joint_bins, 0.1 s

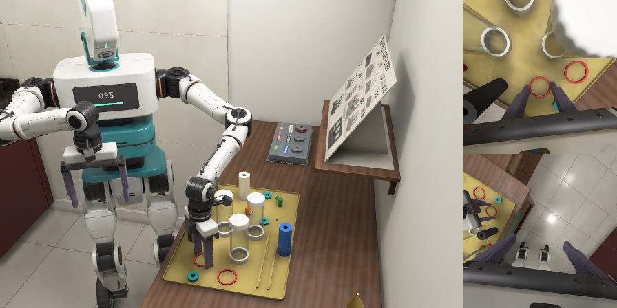R joints 95 7 -75 69 -91 107 -117, 508 -15 252, 0 0 -100, 0 -100 0, 128. L joints 78 38 -92 74 83 -78 148, 550 255 18, 0 0 -100, 93 36 0, 58. Torso joints 388. Base. Camera 1506 185 985, -84 14 -53, 18 98 -1

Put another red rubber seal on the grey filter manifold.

128 128 128 128 128 128 128 255 131 129 130 131 129 124 129 92 128 128 128 128
